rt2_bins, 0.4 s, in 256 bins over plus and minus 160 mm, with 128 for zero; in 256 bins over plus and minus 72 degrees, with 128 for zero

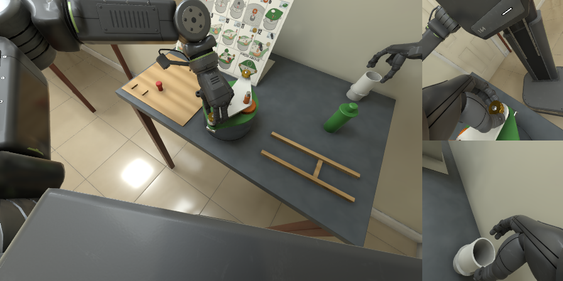R 687 -451 111, 0 0 -100, 98 20 0, 63, tips 13 2 104, 20 77 106, 5 77 105, -9 33 55, -18 33 50. L 393 55 135, 0 0 -100, 72 69 0, 22, tips 15 -23 104, 20 -58 105, 4 -58 105, -9 -35 47, -18 -35 43. Base. Head 10 60. Camera 120 11 486, 49 9 -87, 17 -98 0

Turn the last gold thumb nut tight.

0 128 128 128 128 128 128 56 128 128 128 128 128 128 128 128 128 128 128 128 128 128 128 128 128 128 128 128 131 146 127 134 128 128 124 128 129 124 128 129 130 130 129 130 130 128 128 128 128 128
